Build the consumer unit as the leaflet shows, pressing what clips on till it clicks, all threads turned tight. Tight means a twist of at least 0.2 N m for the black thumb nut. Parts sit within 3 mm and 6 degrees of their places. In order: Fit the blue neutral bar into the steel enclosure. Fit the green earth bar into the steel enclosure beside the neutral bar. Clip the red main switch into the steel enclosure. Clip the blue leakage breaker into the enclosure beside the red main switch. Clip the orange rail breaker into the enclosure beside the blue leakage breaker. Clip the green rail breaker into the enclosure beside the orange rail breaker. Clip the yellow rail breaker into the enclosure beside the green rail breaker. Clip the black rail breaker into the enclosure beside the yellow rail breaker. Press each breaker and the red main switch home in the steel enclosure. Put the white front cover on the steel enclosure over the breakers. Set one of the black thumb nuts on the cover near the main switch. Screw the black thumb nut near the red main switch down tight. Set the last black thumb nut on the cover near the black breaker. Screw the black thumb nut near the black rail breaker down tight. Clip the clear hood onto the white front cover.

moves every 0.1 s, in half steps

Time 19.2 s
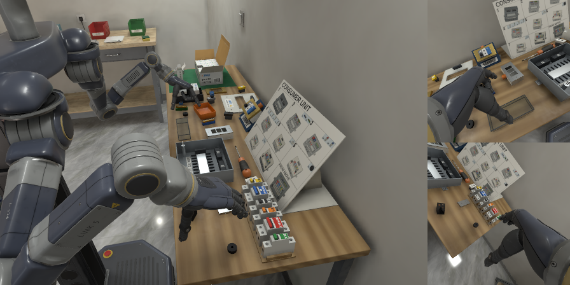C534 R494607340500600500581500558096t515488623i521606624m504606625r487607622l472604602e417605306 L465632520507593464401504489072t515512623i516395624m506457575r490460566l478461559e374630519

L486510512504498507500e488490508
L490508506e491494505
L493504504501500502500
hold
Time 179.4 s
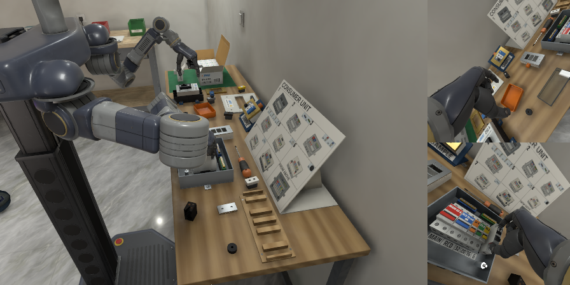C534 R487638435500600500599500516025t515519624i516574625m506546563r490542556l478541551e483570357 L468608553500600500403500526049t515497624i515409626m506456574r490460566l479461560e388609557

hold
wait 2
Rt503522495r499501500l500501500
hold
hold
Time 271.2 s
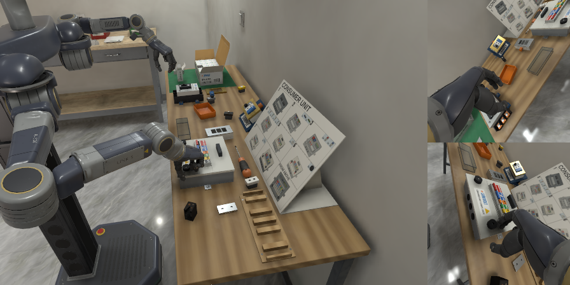C534 R474645420500600500555500584042t515521624i524577626m507581627r490540566l478539560e411586339 L437607572500600500404500527037t515479624i524428626m506427625r490460566l479461559e335557577

R455502473498492501500i499493499m499494499
R440502505498490501500i500494499m499494499e474492488
R441500530499490501500i501497500m500495499
R463502549499492501500i501500500
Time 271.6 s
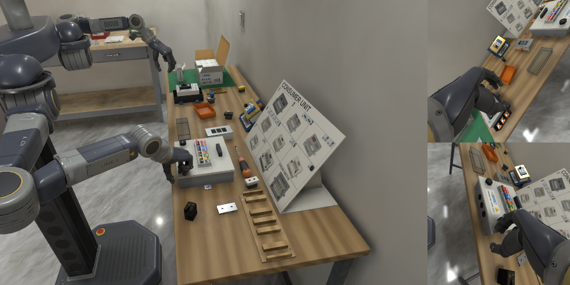C534 R464645420501600499551500586030t515521624i523570625m504563623r490540566l478539560e405585336 L437607571500600500404500528037t515479624i524428626m506427625r490460566l479461559e335557577

R483504563500488503500i501501500
R517504552500488503500i500502500m503515505
R551508524499490501500m502519506
R569508490499492501500m501522507
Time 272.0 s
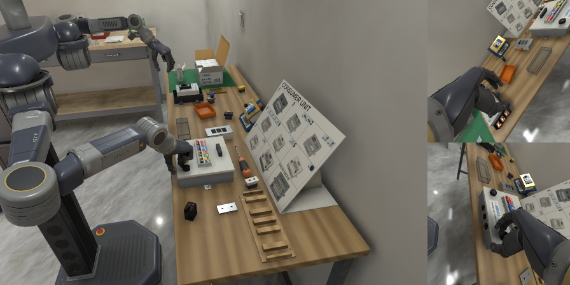C534 R464644429500600501544500590029t515522624i523571625m507560621r490540566l478539560e414586340 L436607572501600500404501527037t515479624i524428626m506427625r490460566l479461559e335557577

R576510457499494499500m500523507
R539510444500494503500m499508502e488504495
R499502442498494501500m499497499e467498484
R463502458497494500500m497492499e460498482
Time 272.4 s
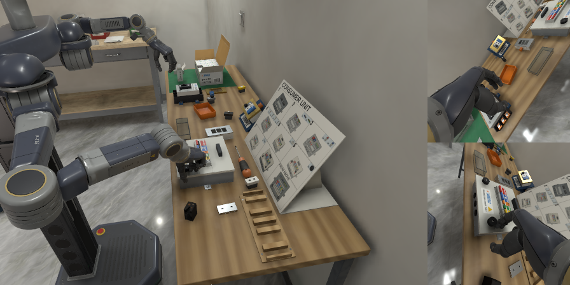C534 R474645418500600500540500592041t515521624i523574625m507580627r490540566l478539560e412587339 L438607572500600500404500527037t515479624i524428626m506427625r490460566l479461559e336556577

R440502486498492501500i500496500m498489498e461498483
R436502519499492501500e483494493
R454502541499492501500i501501501
R474504555500490503500i501501500
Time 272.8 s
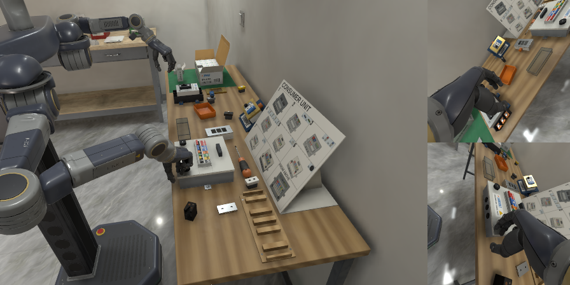C534 R464644421501600500535499593029t515521624i523571626m505560621r490540566l478539560e407586337 L437607571500600500404500528037t515479624i524428626m506427625r490460566l479461559e335557577

R506506556499488501500m501513504
R540506534499490501500i500501500m502516506
R568506507499492501500m502521507
R581506474499496499500m501524508
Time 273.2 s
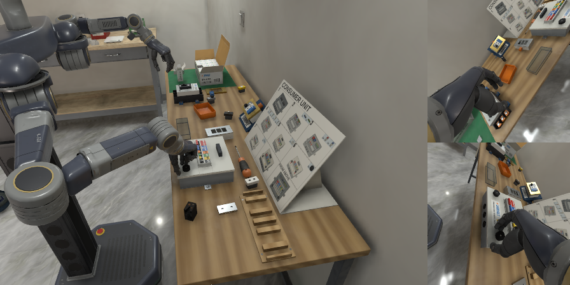C534 R471644427501600500528500596038t515522624i524573626m509577626r490540566l478539560e416588342 L435607572501600500404501527037t515479624i524428626m506427625r490460566l479461559e335557577

R561512451498496501500m498511502e507502505
R515504447499494498500m498498499e481498490
R475502450499494498500i499494499m498493499e463500482
R446502473498492501500m498490499e462498481
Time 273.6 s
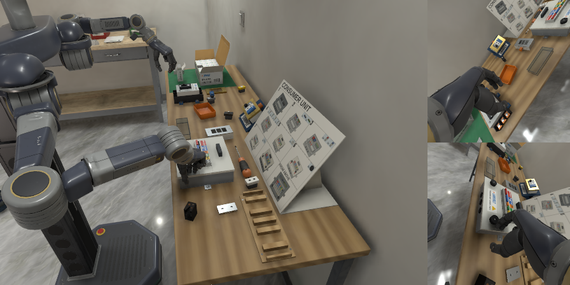C534 R475645418501600500525499597040t515521624i523575626m507578626r490540566l478539560e413589340 L438608572500600500404500527037t515479624i524428626m506427625r490460566l479461559e335556577

R433502500499490501500i501495499m499493499
R447500528499492499500
R460504549500490503500i501501500m501500500
R495506552498490504500i500502501m501506502
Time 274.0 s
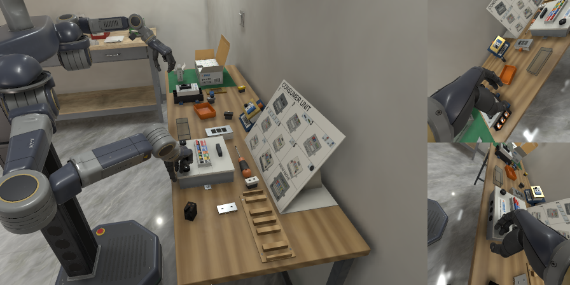C534 R464645423500600501518499598029t515522624i524571625m505560621r490540566l478539560e410589339 L437607571500600500404500528037t515479624i524428626m506427625r490460566l479461559e335557577

R528506544497490503500m502512504
R557504522499492499500i500501500m502519506e555500529
R575506498500494497500m502527510e544500525
R571504480501494499500m502535512
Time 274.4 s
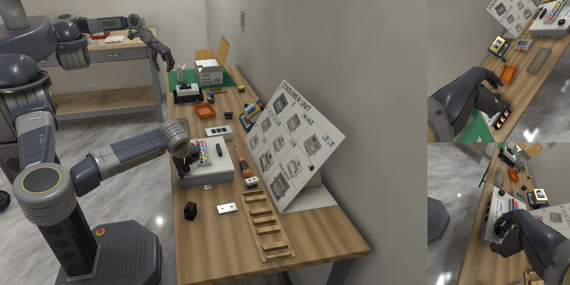C534 R471644424498600500510500599027t515522624i529575626m506552617r490540566l478539560e419589343 L436607571501600500404501528037t515479624i524428626m506427625r490460566l479461559e335556577

R552506465500496497500i498500500m502538511
R524510460499498496500i493491499m501539509
R483508459497496500500i491478499m500519503
R452504470497496500500i492472498m499491499e462494478
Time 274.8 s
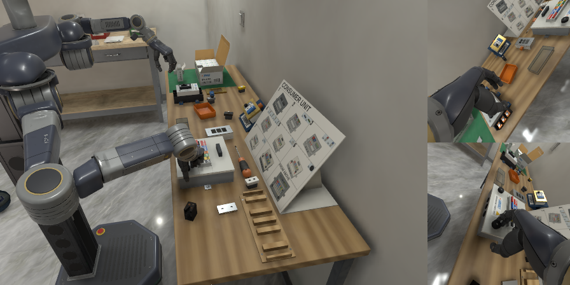C534 R473645421500600501506499600057t515521624i525597625m507591628r490540566l478539560e417591343 L438608573500600500404500527037t515479624i524428626m506427625r490460566l479461559e335557578

R438504487497494500500i494465498m499482498
R448504508496492501500i497460496m500479497
R478502527497492500500m501471496
R520502538499492498500i502505501m499476495
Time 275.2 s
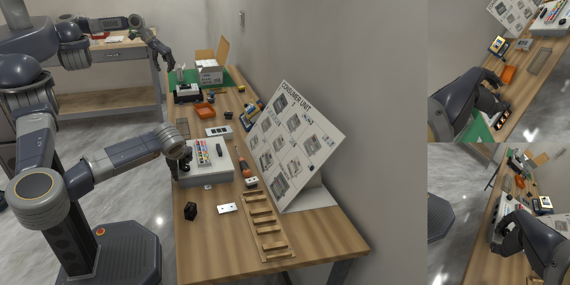C534 R465645424500600500501500600028t515521624i521557621m507571625r490540566l478539560e415591341 L437607571500600500404500528037t515479624i524428626m506427625r490460566l479461559e335556577

R549502537500494500500i502513504m500487497e559498533
R545500527499498499500i502513503m499493498
R522500516m498492498
Rm499497499
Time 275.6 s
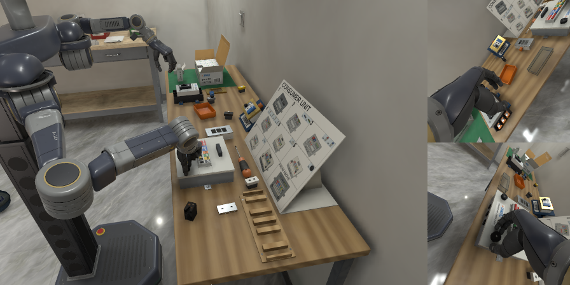C534 R472645430500600499498501600033t516520625i523571625m506563622r490540566l478539560e424590347 L438608572500600500404500528037t515479624i524428626m506427625r490460566l479461559e336557577

Ri501502501m500506502
Rt499502500m500509503
hold
Rt500505500i500495500m500497501
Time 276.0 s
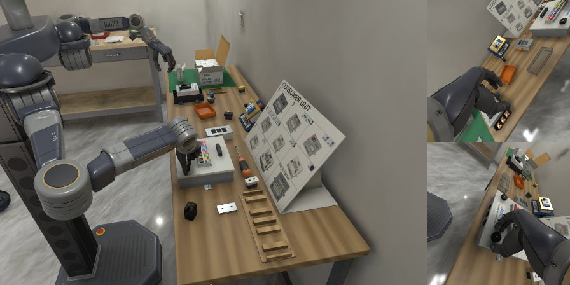C534 R472645430500600500498500600034t515522625i524572626m506571625r490540566l478539560e424590347 L437607571500600500404500527037t515479624i524428626m506427625r490460566l479461559e335557577

R499500496t500506500i500494500m500495500
R498500491t500506500i500493500m500495500
R498500494501500499500t500499500i500493500m500495500
Rt500498500i500493500m500495500
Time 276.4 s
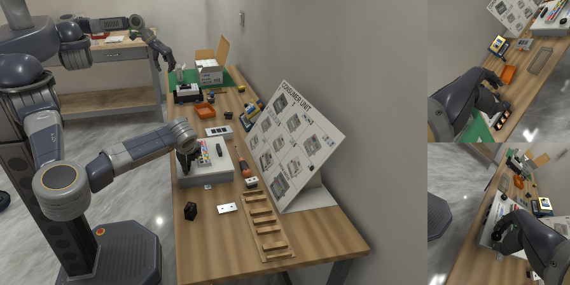C534 R472645429500600500498500600023t515526625i524564626m506564626r490540566l478539560e423590346 L437607572500600500404500527037t515479624i524428626m506427625r490460566l479461559e335557577

Ri499493500m500494500
Rt500506499i499496499m500498499
Rt501514497i499494497m500495497r500500498l501500498
Rt502520494i498491496m500492496r500500497
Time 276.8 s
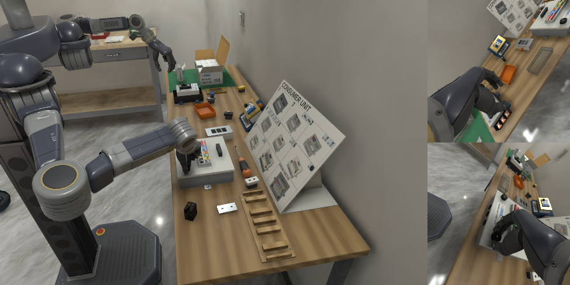C534 R472645430500600500498500600019t515528624i524562626m506562625r490540565l479539559e423591346 L437607572500600500404500527037t515479624i524428626m506427625r490460566l479461559e335557577

Rt502520494i498490496m500491496r500500497l501500497
R497500497i498488496m500490496r500500497
R497500497500506500500r500500497l501500498
R497500497500536500500m499490496r500500497l500500498
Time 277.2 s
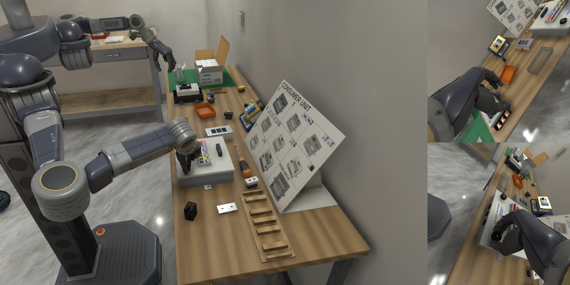C534 R472645430500600500504500600018t514528624i524561625m507562625r490540561l479540556e423591346 L437607572500600500404500527037t515479624i524428626m506427625r490460566l479461559e335557577

R499500499500566500500r500500497l500500498e470480475
R499500499500578500500e472478477
R499500499500580500500i498490497r500501497l500501498e468526491
R500502497500580500500e469562504
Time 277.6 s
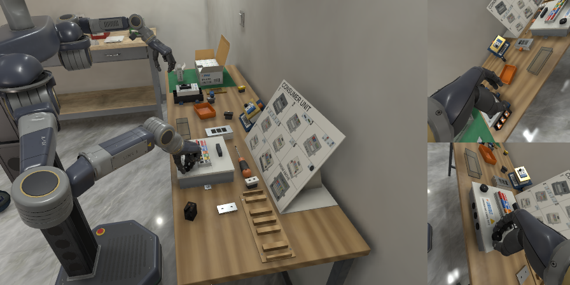C534 R471645430500600500558500582018t511529624i525560625m506563625r490540558l478540553e416590342 L437607572500600500404500527037t515479624i524428626m506427625r490460566l479461559e335557577

R500500497500582500500t507519495l500501498
R502500496500584500500
R502500496500582500500t509519495i497491497m500488495r500501499l500501499
R502500496499556498500
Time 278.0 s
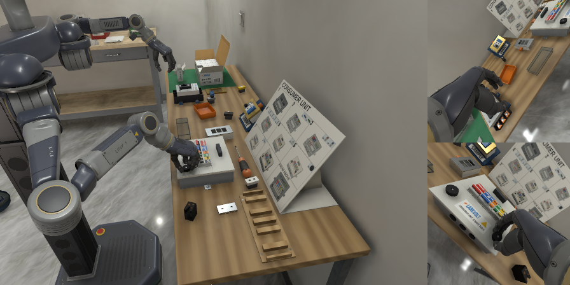C534 R472645430500600500593500537018t509528624i525560625m507563625r490541557l478541552e415603347 L437607572500600500404500527037t515479624i524428626m506427625r490460566l479461559e335557577

Rt512520494m499488495r500502499l500501499
R500498497500504500500
hold
R499500499500506500500t513521493i498489496m500492496
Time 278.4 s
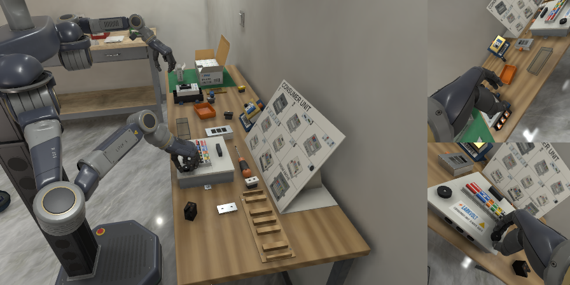C534 R472645429500600500595500533018t511528624i524561626m506561625r490543556l478542551e416605348 L437607571500600500404500527037t515479624i524428626m506427625r490460566l479461559e335557577

R497500500500540500500
R500500500500582500500
R500500500500604500500e564554593
R500500497499606499500
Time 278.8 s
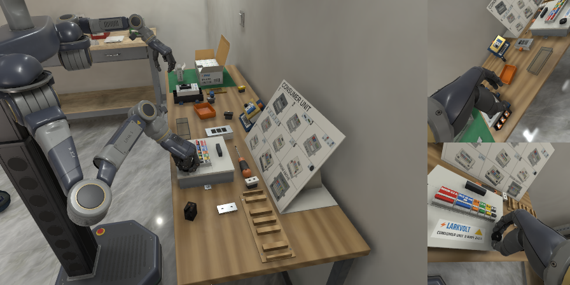C534 R472645429500600500596500474018t514528624i525560625m507562625r490543556l478542551e424614360 L437607572500600500404500527037t515479624i524428626m506427625r490460566l479461559e335557577

R500500497499584498500
R500500497500558500500e541500552
R499500496498544501500t507520494i497492498m499488496e569432514
R498500494498542501500e582394502
